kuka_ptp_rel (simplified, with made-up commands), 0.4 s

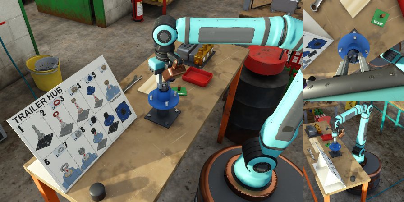R joints -46 -13 105 0 88 -128, 385 333 1030, 0 0 -100, -12 -99 0, 29. Base. Camera -230 868 1644, 60 -46 -65, -61 -79 -1

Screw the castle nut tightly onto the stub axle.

PTP_REL {A1 0.01, A2 0.03, A3 -0.01, A4 -0.04, A5 -0.11, A6 46.11}
GRIP(0.0)
